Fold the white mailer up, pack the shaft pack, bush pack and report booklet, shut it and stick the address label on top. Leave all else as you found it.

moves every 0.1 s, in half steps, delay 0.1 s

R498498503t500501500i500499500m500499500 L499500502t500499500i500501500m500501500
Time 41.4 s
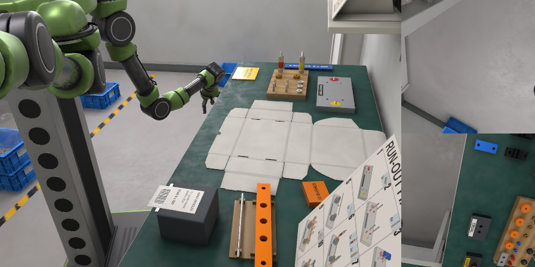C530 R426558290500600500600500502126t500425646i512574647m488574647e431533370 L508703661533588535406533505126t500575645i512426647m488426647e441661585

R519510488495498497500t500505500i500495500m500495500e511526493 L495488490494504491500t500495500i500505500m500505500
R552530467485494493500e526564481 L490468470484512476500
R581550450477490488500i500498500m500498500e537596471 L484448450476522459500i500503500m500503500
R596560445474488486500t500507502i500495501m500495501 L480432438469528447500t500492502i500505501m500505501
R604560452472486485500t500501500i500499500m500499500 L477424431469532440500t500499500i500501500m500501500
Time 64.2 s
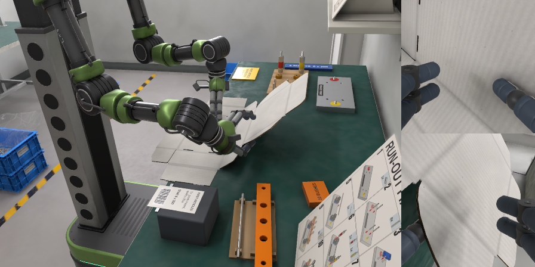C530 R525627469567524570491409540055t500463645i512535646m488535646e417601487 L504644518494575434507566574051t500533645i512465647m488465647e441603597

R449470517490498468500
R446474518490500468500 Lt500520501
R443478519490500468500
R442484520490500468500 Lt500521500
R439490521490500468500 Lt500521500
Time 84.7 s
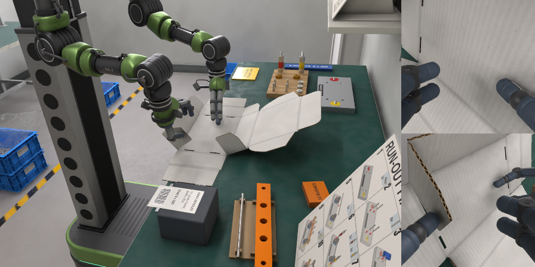C530 R478629485533570563533429562056t500463645i512536646m488536646e392568505 L504643517494574433507567574055t500537646i512465647m488465647e443566595

R487490461502506497500t500480500i500520500m500520500
R484492462507510493500t500475500i500525500m500525500
R477498464515514491500t500480500i500520500m500520500
R472504466521516490500t500485500i500515500m500515500
R465512469524518489500
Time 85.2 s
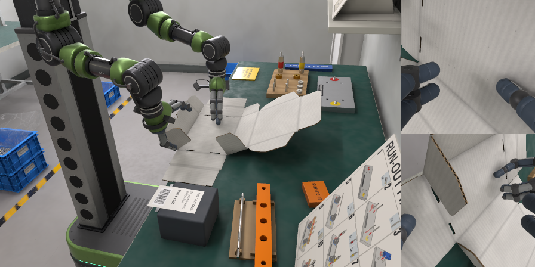C530 R474628477540565565534424556108t500436646i512562647m488562647e392568505 L504643517494574434507567574055t500537646i512465647m488465647e443566595

R460520470525522490500
R455530474523526491500
R455536478520528491500
R455540486515530488500
R457542489513530487500
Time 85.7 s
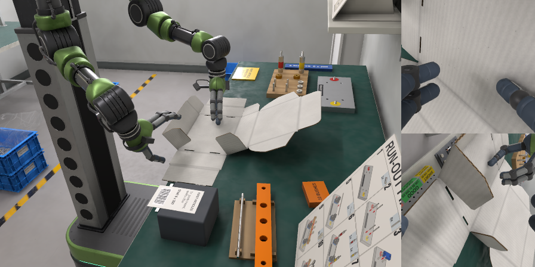C530 R465633471557549566535413535120t500431646i512568647m488568647e392568508 L504643517494575434507567574055t500537646i512465647m488465647e443566595

R465542495510528485500
R476538497506528483500
R488528500506524483500
R501518503508520484500
R513512506507512488500
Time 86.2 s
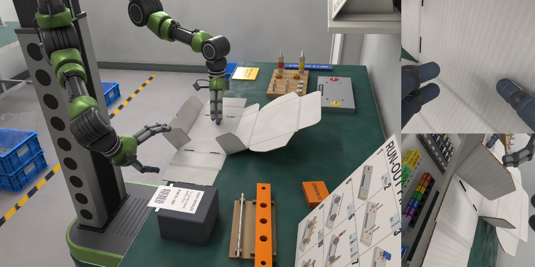C530 R460640469575536555529407521120t500431646i512568647m488568647e390568513 L504643517494574433507567574055t500537646i512465647m488465647e443566595

R520510510504506493500 Lt500525498
R529508511
R530506512
R533504511
R531504510 Lt500525499
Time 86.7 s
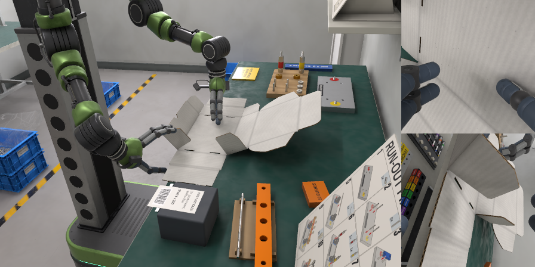C530 R465642471579531553526405517120t500431646i512568647m488568647e390568512 L504643517494574433507567574055t500537645i512465647m488465647e443566595

R531502510
R530500509
R529500511
R529500511
hold
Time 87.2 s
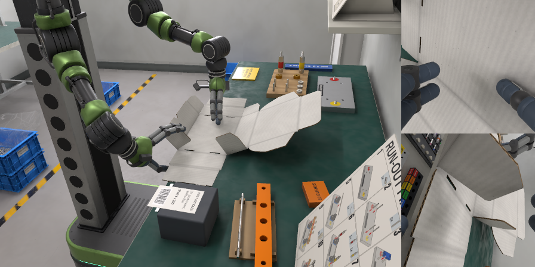C530 R471643473579531553526405517120t500431646i512568647m488568647e391568510 L504643517494574433507567574055t500537645i512465647m488465647e443566595

Lt500525500
R503500502
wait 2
R502476501500494500500
R503452502499486502500
R506438506499480502500
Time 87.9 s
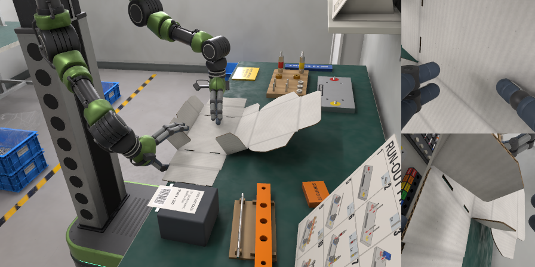C530 R473642473578531554526405518120t500431646i512568647m488568647e391568509 L504643517494574433507567574055t500537645i512465647m488465647e443566595

R510442511496476502500
R512450515497476501500
R514456519496474502500t500502500
R517462525495472504500
R522468528493468507500t500503500
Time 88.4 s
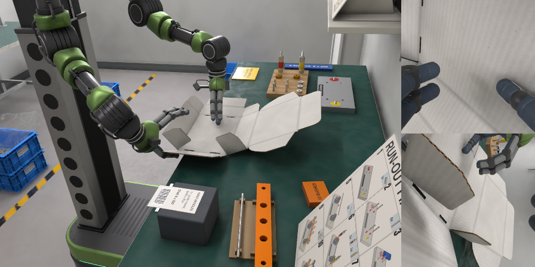C530 R474630476568533565524406524121t500429645i512568647m488568647e391568508 L504643517494574433507567574055t500537645i512465647m488465647e443566595

R528474534486466510500t500504501
R534478540483464513500t500505502
R537482547477466514500t500505502 Lt500525500
R536488551476468516500t500506502
R532494554474474514500
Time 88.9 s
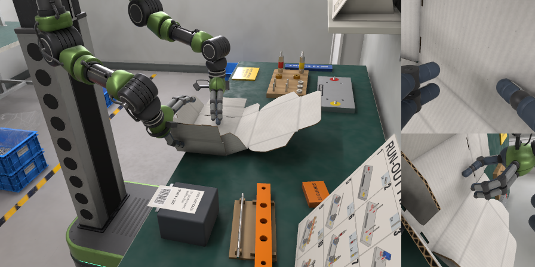C530 R480625483546546576524411540122t500429645i512568647m488568647e394568504 L504643517494575434507567574055t500537645i512465647m488465647e443566595

R526500552474480512500
R518502540480488509500t500505502
Rt500505502
R500500493507502497500
R490498470518508490500
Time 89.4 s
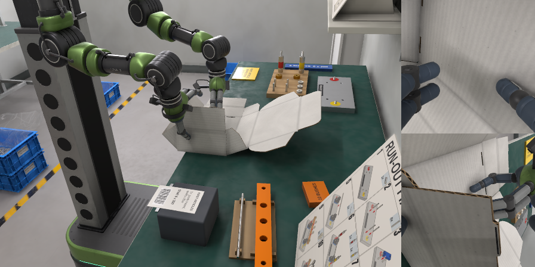C530 R484625492531562572525422557120t500431645i512568647m488568647e396568503 L504643517494575434507567574055t500536646i512465647m488465647e443566595

R482500458525516487500
R476502456526520486500
R472506461525524487500 Lt500525499
R470510465522528488500t500501500
R471514467519530488500t500500499
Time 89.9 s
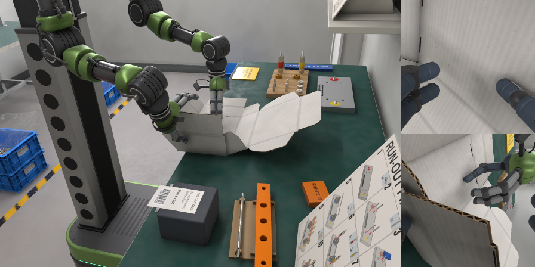C530 R480625483546545576523411539116t500434647i512568647m488568647e394568504 L504643517494575434507567574055t500536646i512465647m488465647e443566595

R472516470516532489500t500499500
R477520473513530491500t500498500
R482522479507526493500t500498500
R490516486t500498499
R496510495501508498500
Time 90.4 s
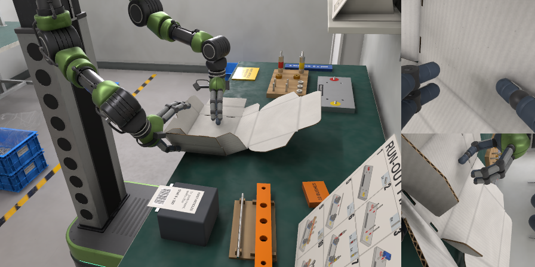C530 R475628477564534569523406525118t500432646i512568647m488568647e392568507 L504643517494575434507567574055t500536646i512465647m488465647e443566595

hold
R502500501 Lt500526499
hold
hold
hold
R457500497
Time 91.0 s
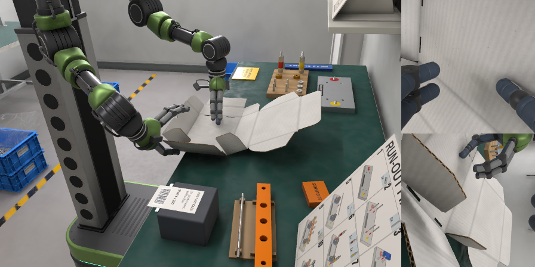C530 R475629476566533567523406524119t500431645i512568647m488568647e391568508 L504643517494575434507567574055t500536646i512465647m488465647e443566595

R421500490498496503500
R420496492487488506500 Lt500526498
R448492500475474510500
R476480520463460514500
R490468541455448519500
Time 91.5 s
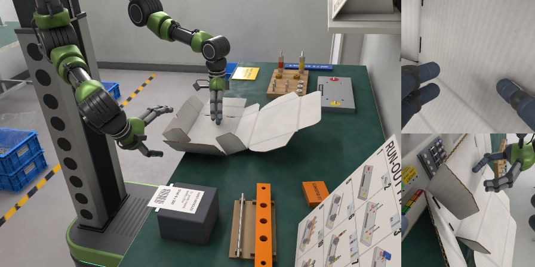C530 R462629475558542569524409535119t500431645i512568647m488568647e389568513 L504643517494574433507567574055t500537645i512465647m488465647e443566595

R499454568448442519500
R503446589443438519500
R505450600440442516500
R507456601439446514500
R513472598441446510500
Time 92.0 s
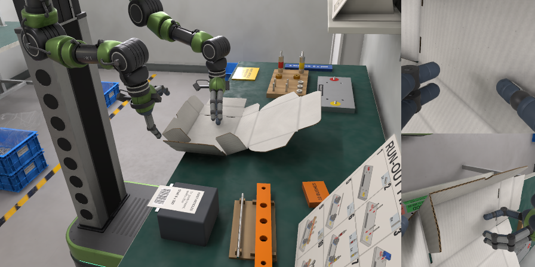C530 R461620491520577561511437577119t500431645i512568647m488568647e378566514 L504643517494574433507567574055t500537645i512465647m488465647e443566595

R525488596442446506500
R534512588444442502500 Lt500525499
R543536577449440498500
R544554561454442497500
R539562546462446497500
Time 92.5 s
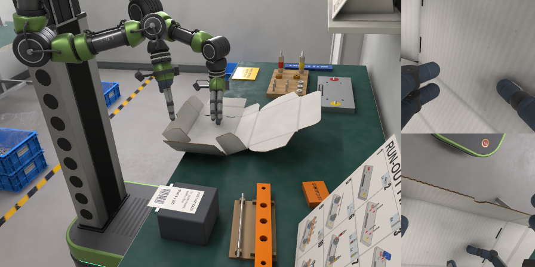C530 R466622509498597525474475593119t500431645i512568647m488568647e377567501 L504643517494574433507567574055t500537645i512465647m488465647e443566595

R528568530472458496500
R516576515483474497500 Lt500525500
R508582505
R504584500
R512568496502500501500
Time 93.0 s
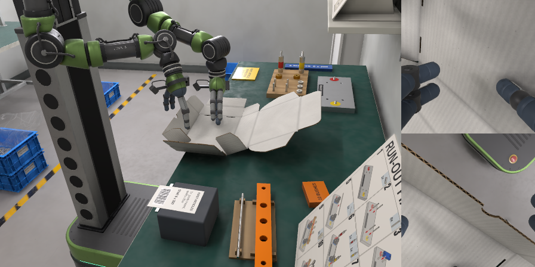C530 R471638514496600507452491587119t500431645i512568647m488568647e384568500 L504643517494574433507567574055t500537645i512465647m488465647e443566595

R524538492507500504500
R538510489512500507500
R542494486518500509500
R546488484521500511500
R544488483523502512500
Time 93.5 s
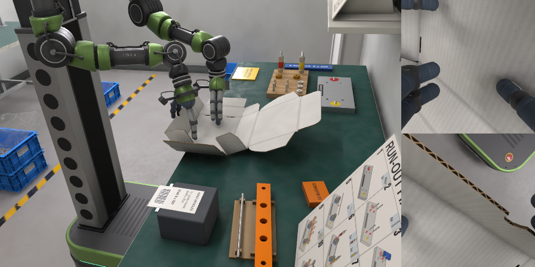C530 R477644512491598516453482586120t500431645i512568647m488570646e390568502 L504643517494574433507567574055t500537646i512465647m488465647e443566595

R541492483521502511500m500497501
R532500487518500509500m500496501
R520510491512500507500
R509518494507500504500m500496501
R504518498m500495502
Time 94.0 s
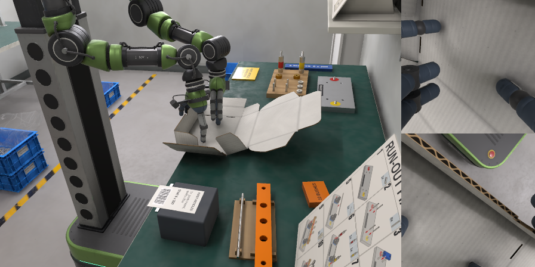C530 R484644509484594529455467583121t500431645i512568647m488571645e400568503 L504643517494574433507567574055t500536646i512465647m488465647e443566595

R500518500m500494502
Rt500498500m500493503
Rt500497500m500492503 Lt500525499
Rm500491503
Rt500496499m500490503
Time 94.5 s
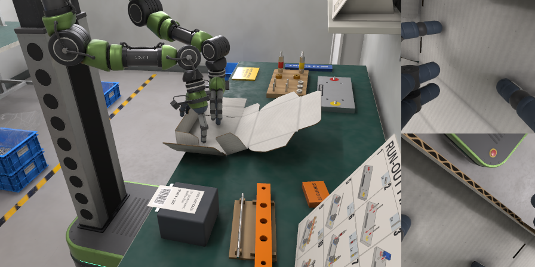C530 R484644509485595528455468583119t500434646i512568647m488572645e401568503 L504643517494574433507567574055t500537646i512465647m488465647e444566595

Rt500495499m500490503
Rm500490503
Rt500494499
L495512508
Rt500493498 L497480517499500497500
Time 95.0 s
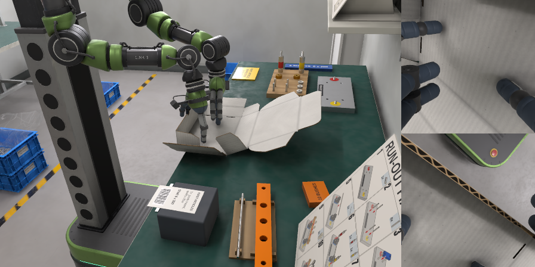C530 R484644509485595528455469583117t500433646i512568647m488567647e401568503 L504643517495574433507567574055t500537646i512465647m488465647e444566595

L497448531499500494500
L498444567493498496500t500519498
Rt500492497m500494502 L497458602489494498500t500496500
Rt500492497m500495502 L493480631495496497500t500481501
Rt500491497 L491490638500498493500t500479501
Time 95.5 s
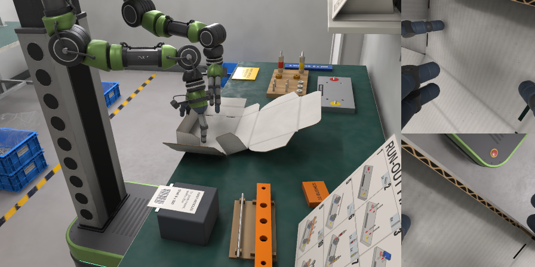C530 R484644509485595527455469584117t500433646i512568647m488566647e401568503 L504635531497572430508569572075t500556645i512465647m488465647e435568603

Rt500491497m500496501 L490494640504496490500t500484500
L483494639502490489500
Rm500497501 L461492625502480494500
L441492600502474501500
Rm500498501 L433502545498476511500
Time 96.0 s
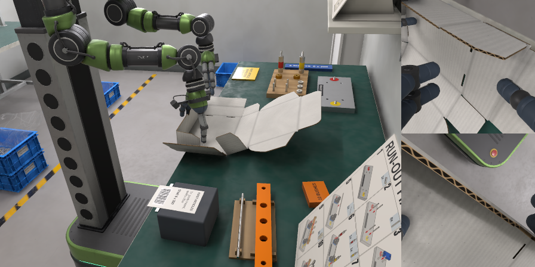C530 R484644509485595527455469584117t500432646i512568647m488566647e401568503 L499633561507572431506569573055t500537646i512465647m488465647e416568613

Rt500490496 L442512491492484516500
Rm500498500 L457520452493492515500
Rm500499500 L476520440
L509512451
L541504469499500502500
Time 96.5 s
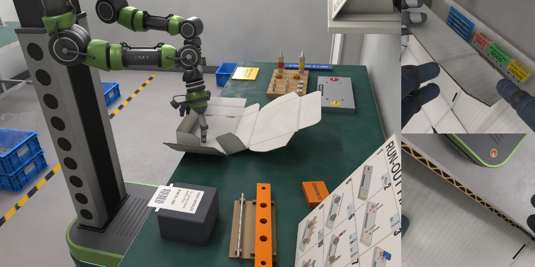C530 R484644509485595527455469584118t500432645i512568647m488566647e401568503 L488635558508571430494571570055t500537646i512465647m488465647e407566617

Rm500499500 L560500472
Rt500490497 L564500467
Rt500489497m500499500 L557500455
Rm500501500 L546498446
L531498437
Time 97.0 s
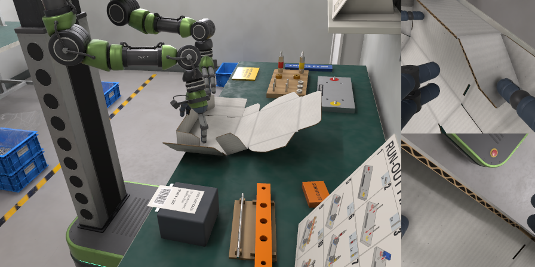C530 R484644509485595527455469584119t500431646i512568647m488566647e401568503 L500635550507570429493571570055t500537646i512465647m488465647e419568612

Rt500490496 L519500432
L504500429
L492500431t500498499
L475500435
L465500440
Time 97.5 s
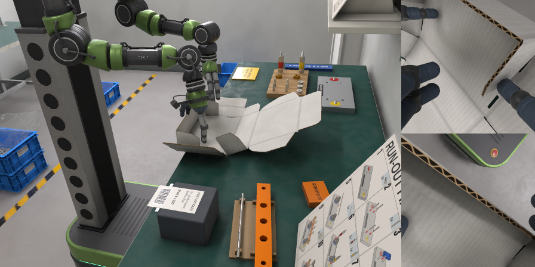C530 R484644509485595527455469584119t500431645i512568647m488568647e401568503 L502635536507571429493571570055t500537645i512465647m488465647e427568609

L456502451
L451502462
L463502476
L485502490
L516502508
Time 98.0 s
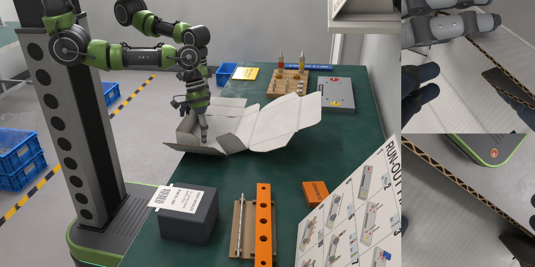C530 R484644509485595527455469584120t500431645i512568647m488569646e401568503 L493635527508570429494571570054t500536645i512465647m488465647e426568610

L542502524t500500501
L553500540
Rm500498501 L551500551
L537500561
L524502563
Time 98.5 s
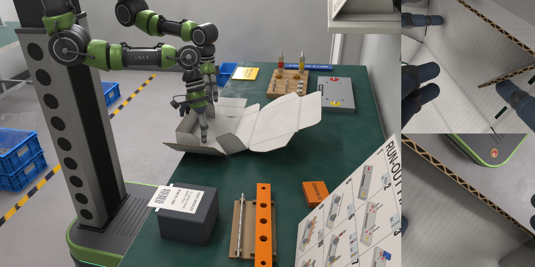C530 R484644509485595527454469584120t500431645i512568647m488569646e401568503 L501635535507570429493571570054t500536646i512465647m488465647e428568608

Rm500497501 L512502545
hold
hold
Rm500497501
hold
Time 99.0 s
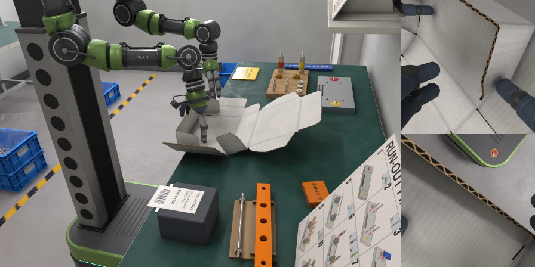C530 R484644509485595527454469583120t500431645i512568647m488569646e401568503 L503635542507570429493571570054t500536646i512465647m488465647e426568609

hold
Rm500496501 L503500499
L517498511501496503500
R499516497 L544492532503488507500
L575498543498484503500
L604510537485484493500
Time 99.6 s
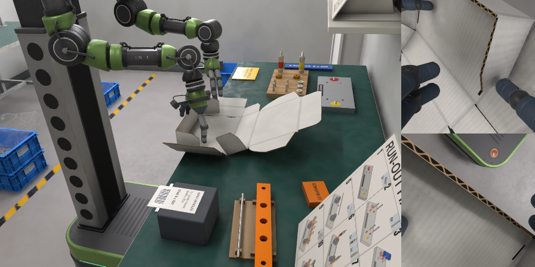C530 R484644509485595527454469583120t500431645i512568647m488568647e401568503 L506634544508571430491571570054t500536646i512465647m488465647e427568609

L626518530477490499500
L638512528474498522500
Rt500491497 L641508520483500527500
L631512502497492512500
R499518497 L604522478508490491500
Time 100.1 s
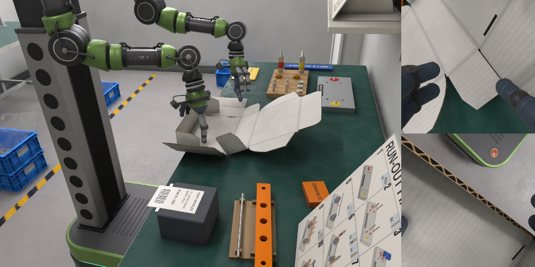C530 R484644509485595527454469584120t500431645i512568647m488568647e401568503 L532636552507561421480579558054t500536646i512465647m488465647e451565603

Rm500498501 L564528458508496477500
Rt500490497 L527526446505502477500
L499522438502504485500
L485510453
L473494483
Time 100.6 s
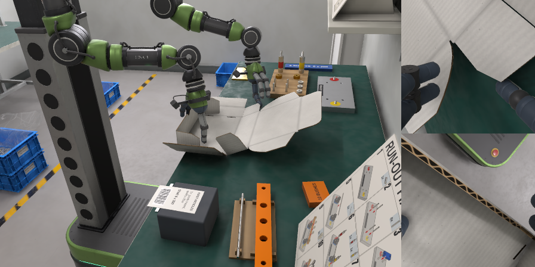C530 R484644509486595527455470584119t500431646i512568647m488568647e401568503 L546641544515562423487579560054t500536646i512465647m488465647e464561598

L466474502
Rt500489496 L461452501
L459442486
Rm500497501 L462444471
L464454456t500500499
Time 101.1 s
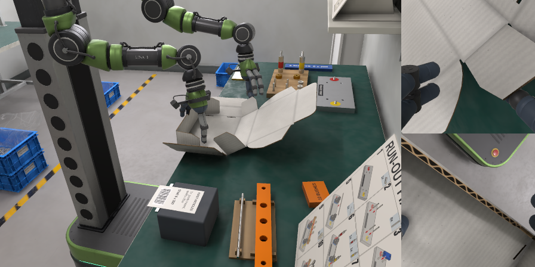C530 R484644509486595527455470584119t500431646i512568647m488568647e400568503 L539635541516562423488579561055t500537646i512465647m488465647e454564600

L468464446
L471478437
L476490433
L483502433
L491514433t500498500
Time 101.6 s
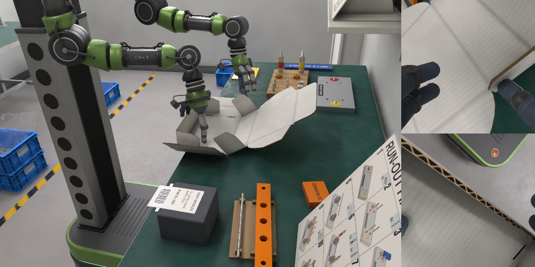C530 R484644509486595527455470584120t500431646i512568647m488568647e401568503 L532627530516562423488578561056t500538645i512465647m488465647e448566599

Rt500489496 L497528437
Rm500497500 L502540440
L507540452
L507528471
L501502498
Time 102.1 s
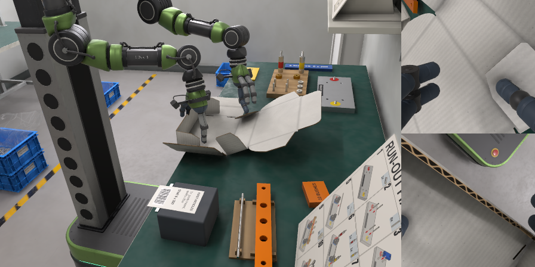C530 R484644509486595527455470584119t500431646i512568647m488567646e401568503 L531633517515562423488579561054t500536645i512465647m488465647e453563593

L496474528
Rt500489495 L496460552t500500501
Rm500499501 L500462564
L509476567
Rt500489496 L517492570t500501500
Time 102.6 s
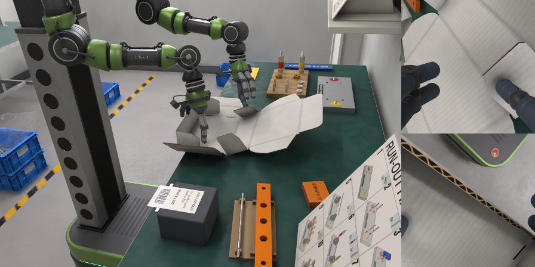C530 R484644509486595527455470584119t500431645i512568647m488567646e401568503 L530629523516562423488579561054t500536646i512465647m488465647e450565596

L519502559
Rm500498501
L507502511
Rt500489497
hold
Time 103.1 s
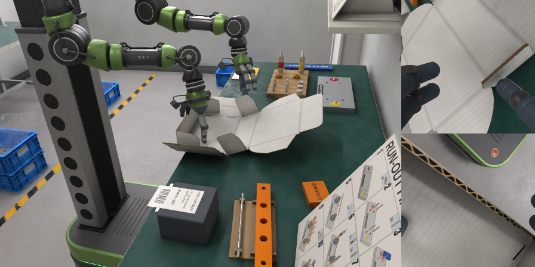C530 R484644509486595527455469584120t500431645i512568647m488568646e401568503 L533628534515562423488579560055t500537646i512465647m488465647e449566600

hold
hold
hold
L503502495
L504504493
hold
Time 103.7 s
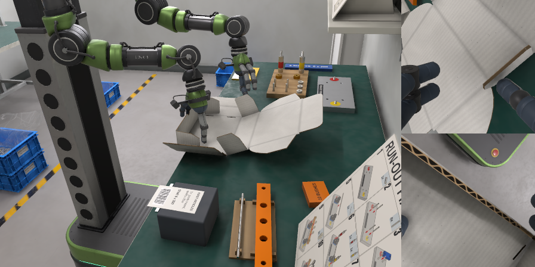C530 R484644509486595527455470584120t500431646i512568647m488568647e400568503 L533628534515562423488579560055t500537646i512465647m488465647e449566599

hold
hold
L505494522498490506500t500504500i500496500m500496500
L510488544495482511500t500512500i500488500m500488500
Rm500497501 L511490547493470519500i500488500m500488500
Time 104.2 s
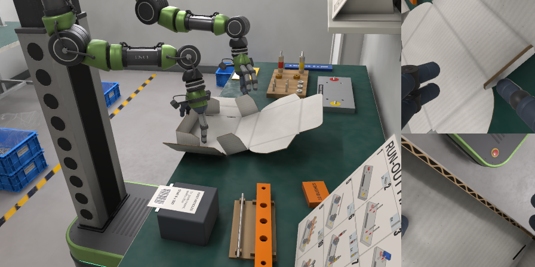C530 R484644509486595527455470584120t500431646i512568647m488568647e400568503 L534627536517562423485579560058t500538646i512463647m488463647e448566600

Rt500489495 L506494535489462524500
L504502524489456529500
L503504521490452531500
L503506521488448535500
L505506522488444537500
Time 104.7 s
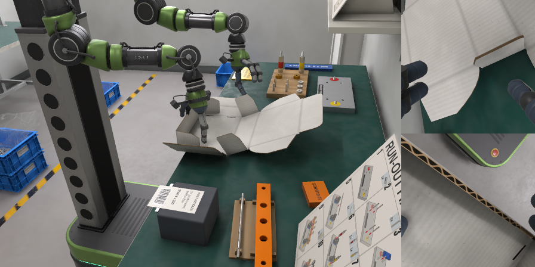C530 R484644509486595527455470584120t500431645i512568647m488568647e401568503 L535626543527560425457577546079t500548646i512453647m488453647e447566602

L504510524486440541500
Rt500489497 L504512524485438543500
R499516497 L502516523482434543500
L503518518480432547500
L503520518479430548500
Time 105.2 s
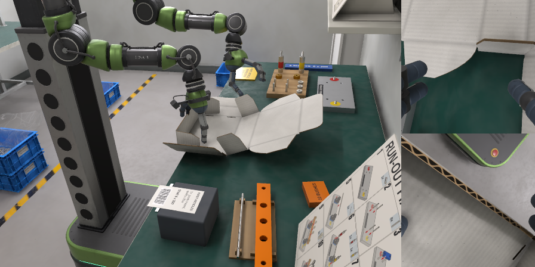C530 R484644509486595527455470584120t500431645i512568647m488568647e401568503 L536628549541562434422561509079t500549646i512453647m488453647e445567604

L504520517478428550500
Rt500490496 L504520517480428551500
L502520515479428553500
L500518514477430554500
L499518513477430554500
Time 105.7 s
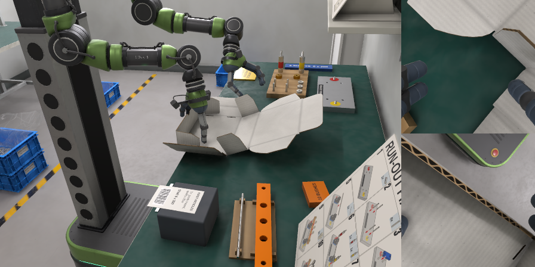C530 R484644509486595527455470584120t500431646i512568647m488568647e401568503 L537633553549570448415525455079t500549646i512453647m488453647e443567606

L498514511478432557500
L497512505477432559500
L496508502476434561500
L497504501476436561500
L497500498475438562500
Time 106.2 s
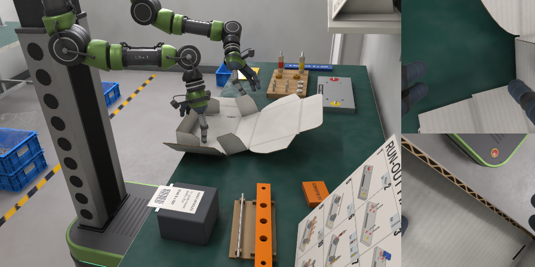C530 R484644509486595527455470584120t500431645i512568647m488568647e401568503 L536636556537583459454478414079t500549646i512453647m488453647e442567606

L496496495474440564500
Rm500498500 L493494493471442565500
L492490490468444565500
L490486489466446566500
L490484486464446565500
